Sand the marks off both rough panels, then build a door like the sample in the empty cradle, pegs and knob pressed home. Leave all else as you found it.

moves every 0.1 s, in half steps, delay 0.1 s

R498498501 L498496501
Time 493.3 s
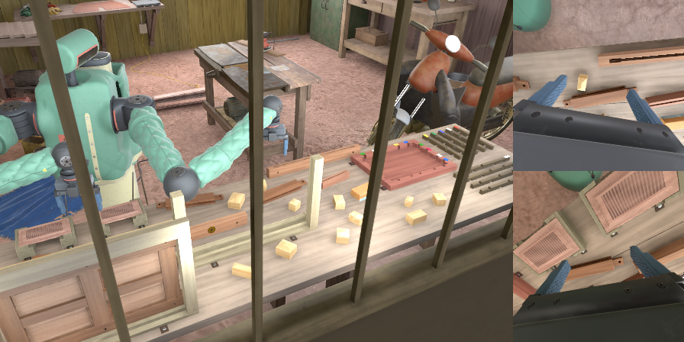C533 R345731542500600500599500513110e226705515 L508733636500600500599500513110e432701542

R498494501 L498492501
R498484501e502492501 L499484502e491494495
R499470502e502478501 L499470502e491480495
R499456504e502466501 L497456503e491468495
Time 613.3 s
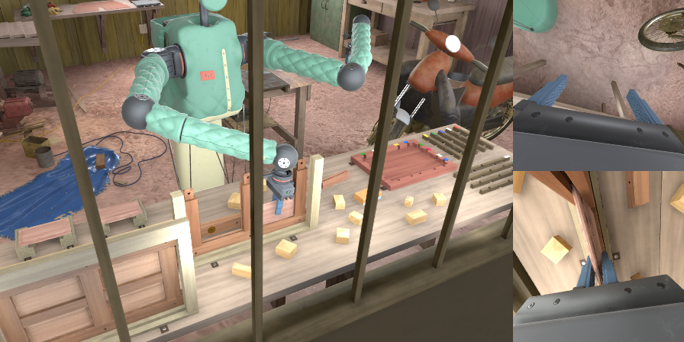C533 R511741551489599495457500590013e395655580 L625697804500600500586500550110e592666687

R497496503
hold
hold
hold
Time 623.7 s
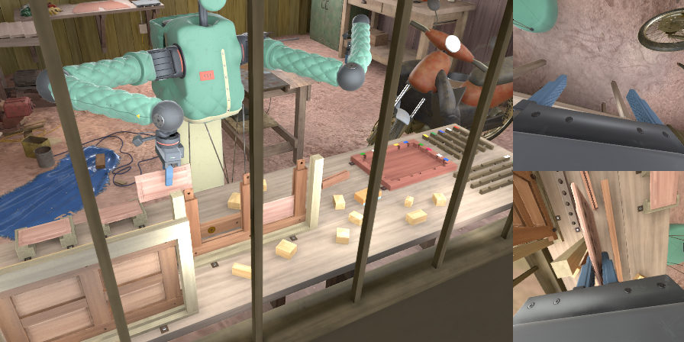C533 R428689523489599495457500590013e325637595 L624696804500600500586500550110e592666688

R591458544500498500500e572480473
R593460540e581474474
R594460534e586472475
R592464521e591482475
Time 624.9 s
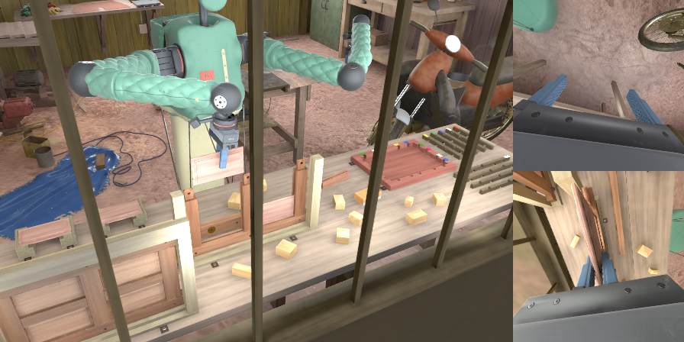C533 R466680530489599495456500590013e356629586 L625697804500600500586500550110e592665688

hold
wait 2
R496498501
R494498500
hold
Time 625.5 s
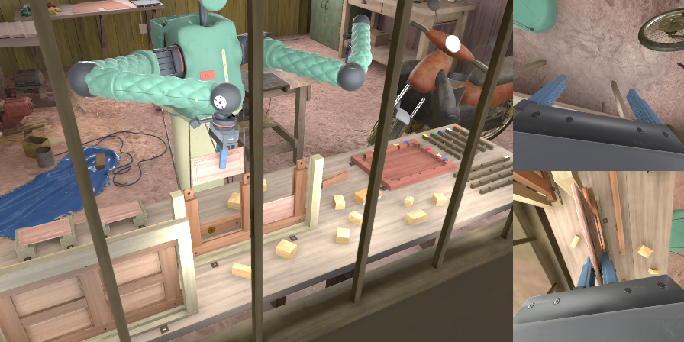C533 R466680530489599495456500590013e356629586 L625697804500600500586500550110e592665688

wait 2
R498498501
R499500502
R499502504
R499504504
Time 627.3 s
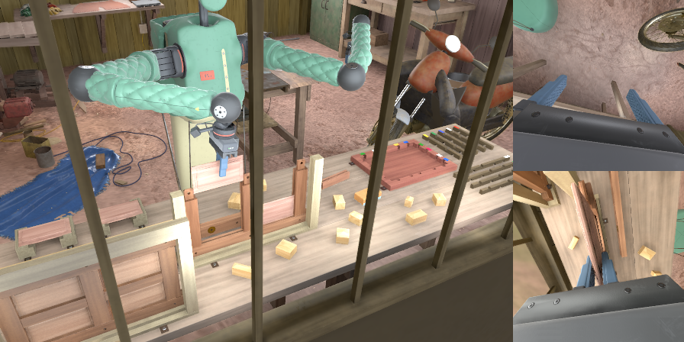C533 R466688530489599495456500590013e355633585 L625697804500600500586500550110e592665688

R499506502
R498506501e518504495
R498508501e516504496
R498506501
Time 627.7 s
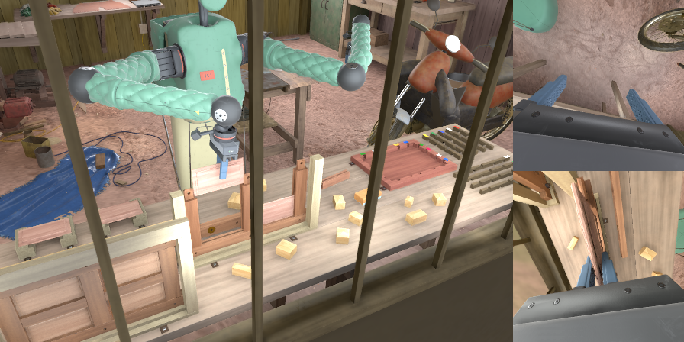C533 R466690530489599495456500590013e355633585 L625697804500600500586500550110e592665688

R498506501
R498504501
hold
hold
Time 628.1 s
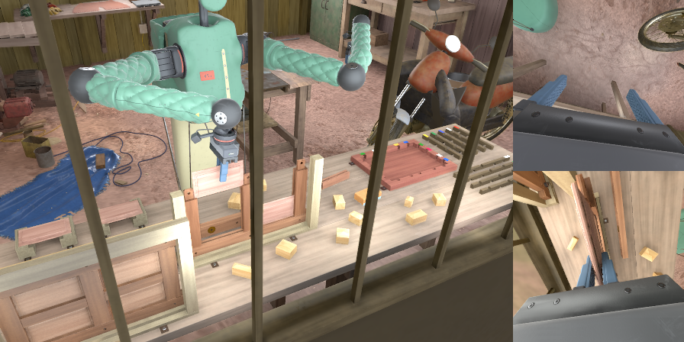C533 R466692530489599495456500590013e355634585 L625697804500600500586500550110e592665688

hold
R499506504
R499520502
R498538501
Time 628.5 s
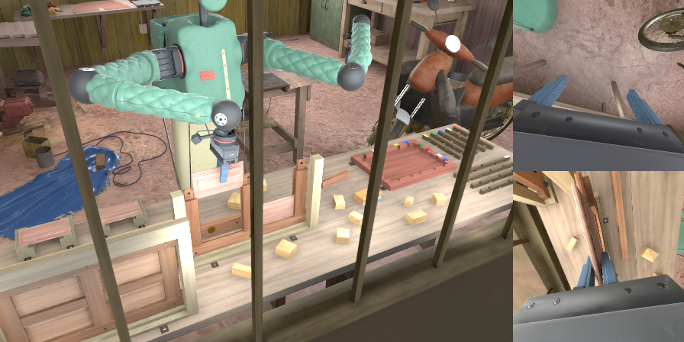C533 R466694530489599495456500590013e355634585 L625697804500600500586500550110e592665688

R498556501500502500500e519524491
R498566501
R499568502
R498570501
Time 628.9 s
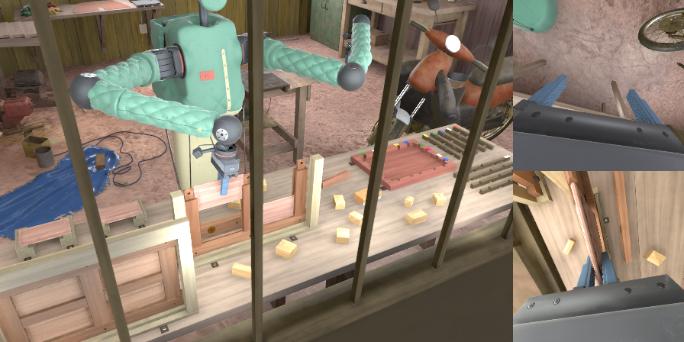C533 R466707530489599495457500590013e356638584 L625697804500600500586500550110e592666688

R498570501
R497570503e519536491
R499568502e523528492
R499568502
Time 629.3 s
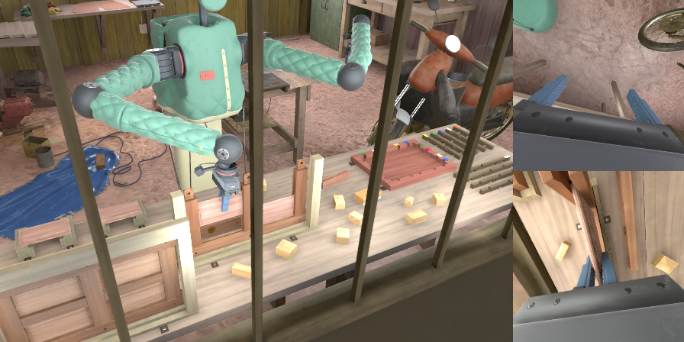C533 R466723530489599495457500590013e356646583 L625697804500600500586500550110e592665688

R499562502
R498554501
R498546501
R498534501
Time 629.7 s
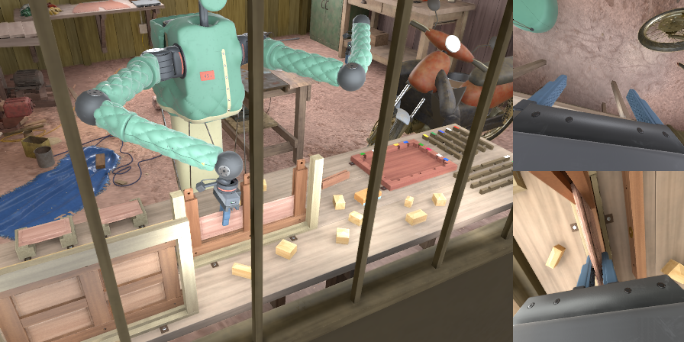C533 R466737530489599495457500590013e358652582 L625697804500600500586500550110e592665688

R499524502e524512495
R499516502
R499512504
hold
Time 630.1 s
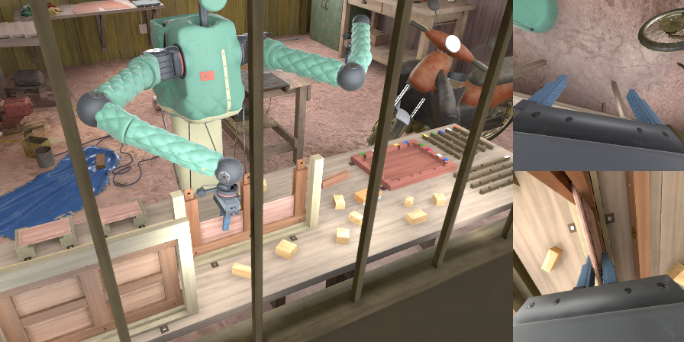C533 R466741530489599495457500590013e359653582 L624697804500600500586500550110e592666688

hold
R498506501
R497502503502500501515
R497500503500500500500
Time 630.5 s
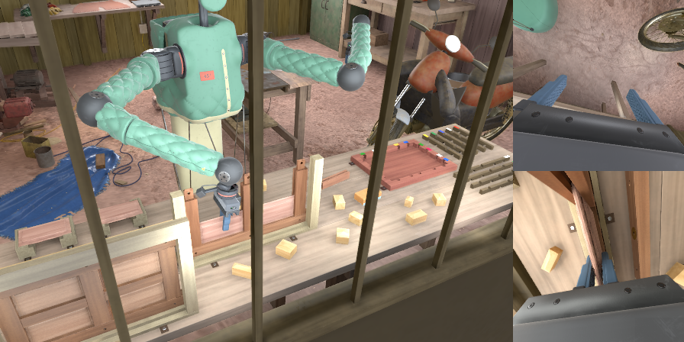C533 R466741530489599495457500590013e359654582 L625697804500600500586500550110e592666687

hold
hold
hold
hold
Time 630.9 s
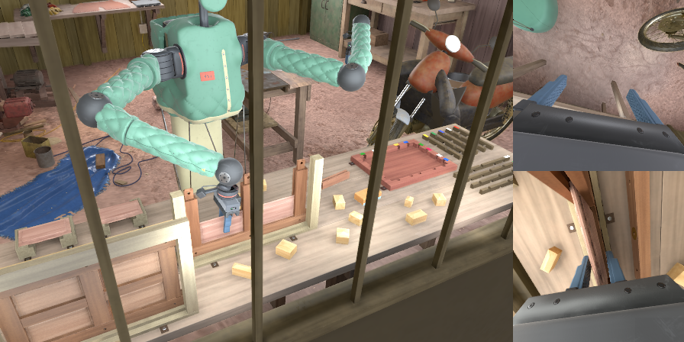C533 R466741530489599495457500590028e359654582 L625697804500600500586500550110e592666688

hold
hold
R498484501
R498466501
R497442503
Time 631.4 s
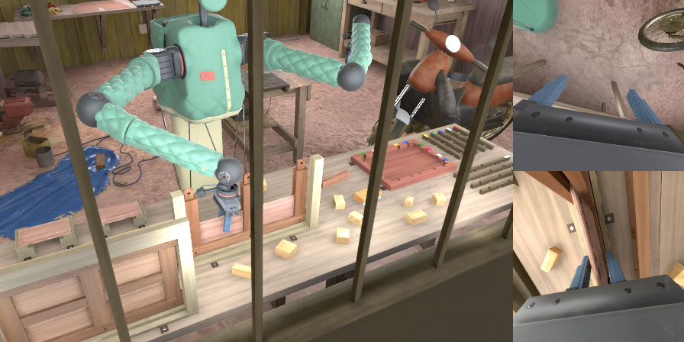C533 R466740530489599495457500590028e358653582 L625697804500600500586500550110e592666688

R495426509
R486422525e493470504
R476430541e477472508
R458454552e461482512
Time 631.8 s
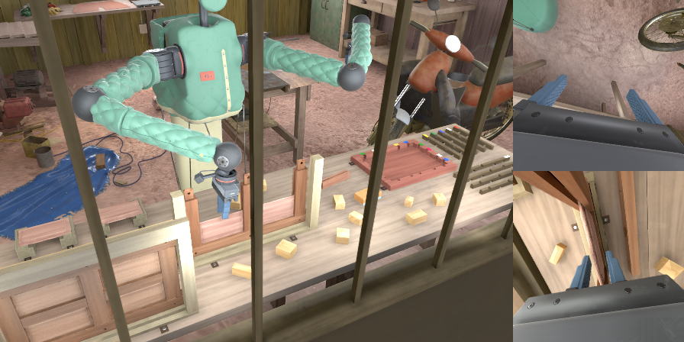C533 R465726533489599495457500590028e354647583 L625697804500600500586500550110e592666688

R439478551502498501512
R421500533
R409518513499498502500
R401530498499498502500
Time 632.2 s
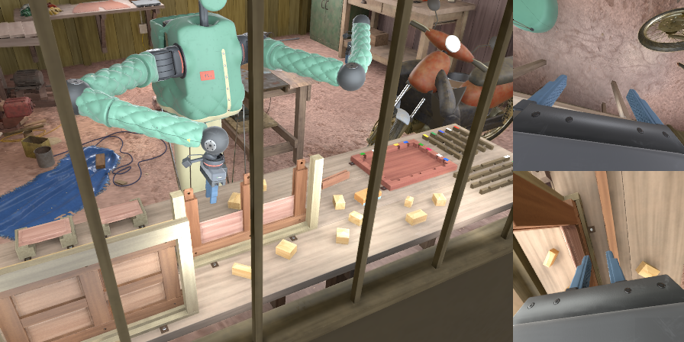C533 R453721542489599495456500590030e340645587 L625697804500600500586500550110e592665688

R398534487e439520524
R399534481500496500500e445518523
R403532476e447522524
R405534470499496502500e456524521
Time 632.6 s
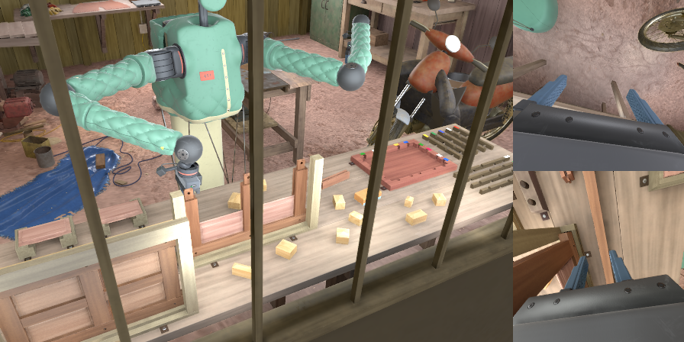C533 R432728539489599494454500589040e324649594 L624697804500600500586500550110e592666688

R409532461e468516518
R413534456499498502500
R417532450499496502500
R419530443498496501500
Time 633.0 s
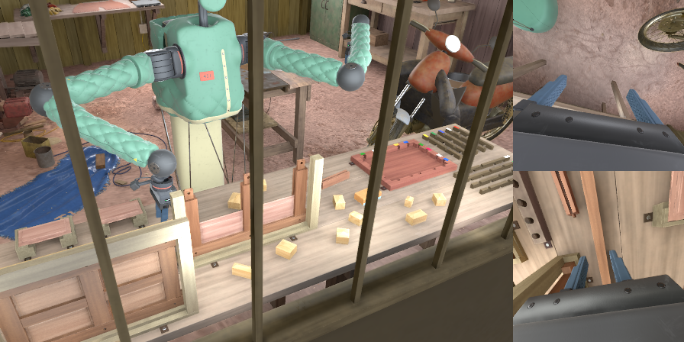C533 R412736531488599494452500588040e313653600 L624697804500600500586500550110e592666688

R424532438498496501500e501512498
R428530433e508510494
R435530431499498502500e518508489
R439530430499498502500
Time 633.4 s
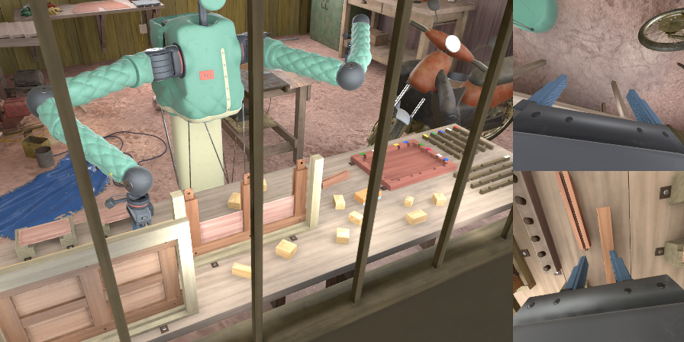C533 R395743517487599493450500587040e309656602 L624696804500600500586500550110e592665687

R447522432498496501500
R460516451
R478508469
R492498485
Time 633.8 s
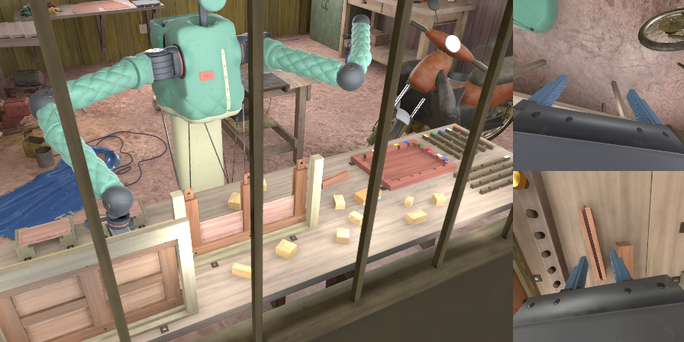C533 R383750503487599493448499586040e311659600 L624696804500600500586500550110e592666688

hold
R501496504
hold
hold
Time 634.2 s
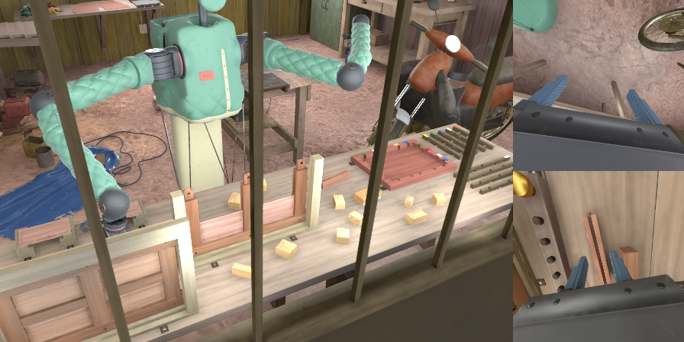C533 R382750501487599492448500586040e312659600 L624696804500600500586500550110e592666688

hold
R503494503
R505494504
hold
hold
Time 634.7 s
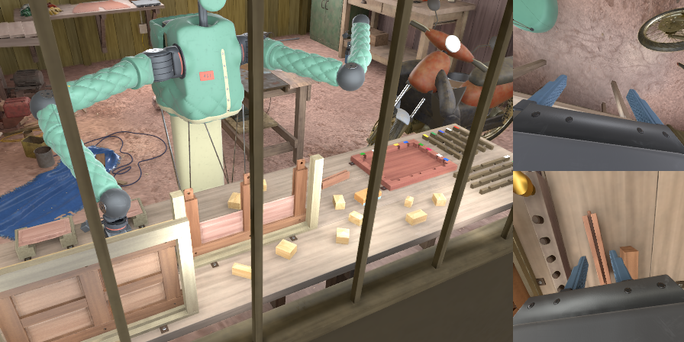C533 R382750501487599492448500586040e312659600 L624696804500600500586500550110e592666688

hold
R499504502
R499512502
R501524502
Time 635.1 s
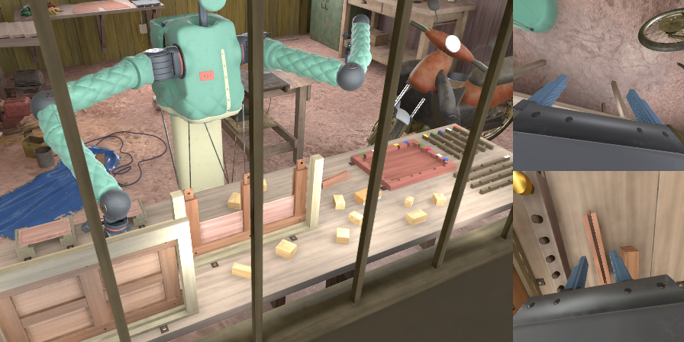C533 R382752501487599492448500586040e312659600 L624696804500600500586500550110e592666688

R501532502e525512485
R499534502e525510485
R499532502
R501524502
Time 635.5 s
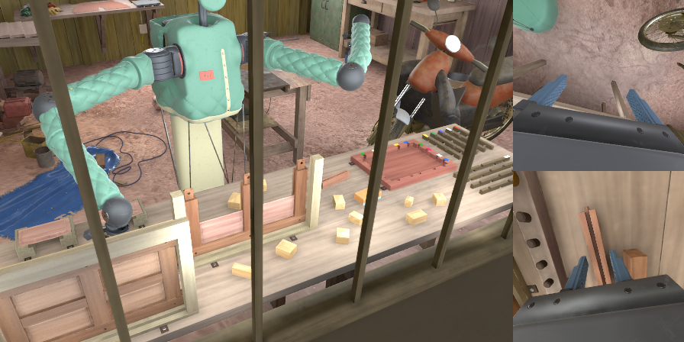C533 R383759501487599492448500586040e314661599 L624696804500600500586500550110e592666688

R501512502
hold
hold
R501496504500500500460
hold
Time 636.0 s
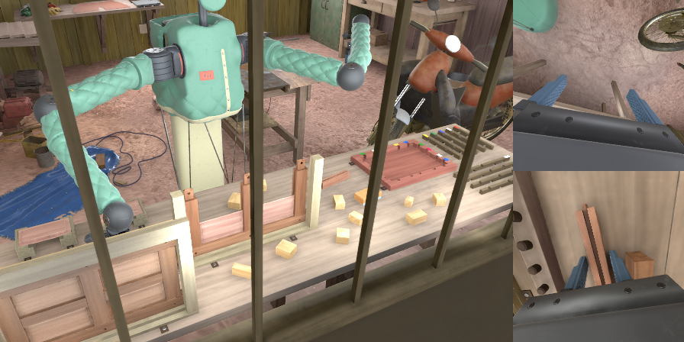C533 R383762501487599492448500586040e315662598 L624696804500600500586500550110e592666688

hold
hold
hold
hold
R499486502
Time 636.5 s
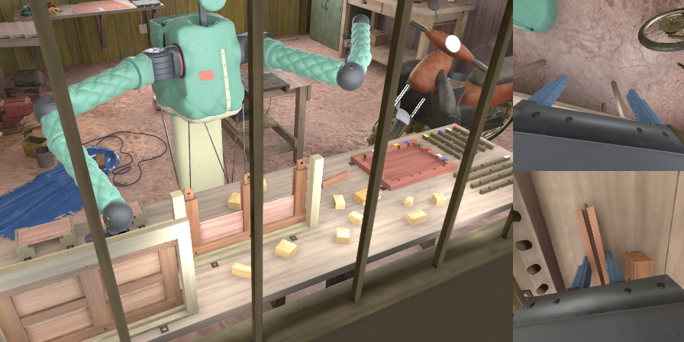C533 R383762501487599492448500586025e315662598 L624696804500600500586500550110e592666688

R499472502
R501452504
R506438508
R515430519e499480502
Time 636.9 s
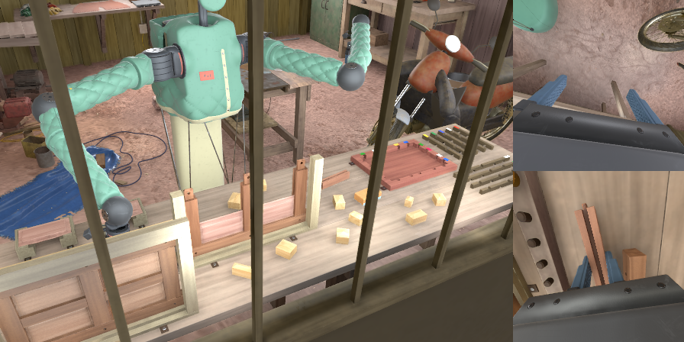C533 R383756501487599492448500585025e314661599 L624696804500600500586500550110e592666688

R525428535e502476499
R540426549500502500500
R552428557
R558426559500502500500
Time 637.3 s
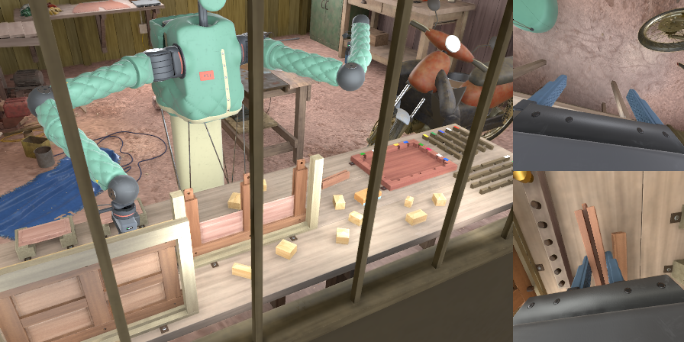C533 R390741509487599492449500586025e310656601 L624696804500600500586500550110e592666688

R558426557502504501500
R562424552e522472488
R565422548500502500500
R566418544500502500500
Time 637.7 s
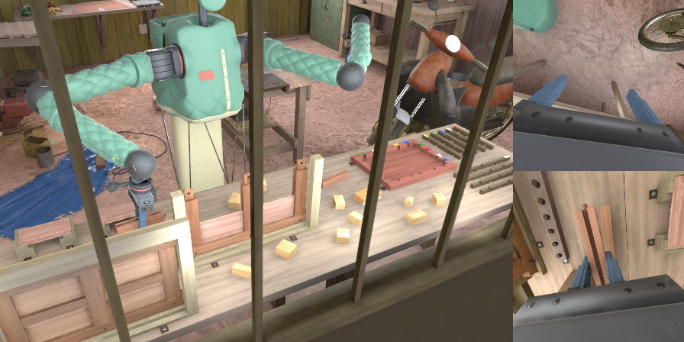C533 R402726520486599492450500587025e310652602 L624696804500600500586500550110e592666688

R569420541
R571424535500502500500
R572424532500504500500e554464474
R577424529
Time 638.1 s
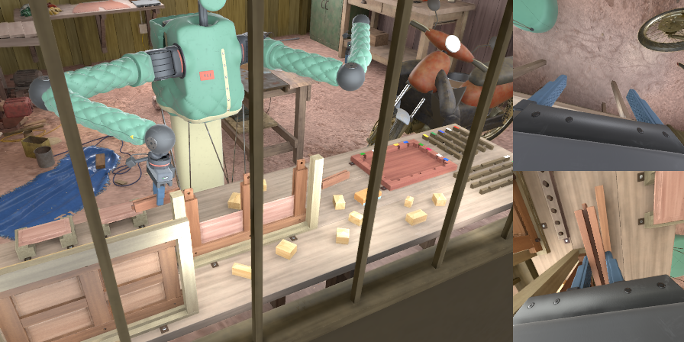C533 R417709528486599492452500588025e315646599 L624696804500600500586500550110e592666687

R579428523500502500500
R586434521500504500500
R589438516e585468467
R593448511500502500500e591466468
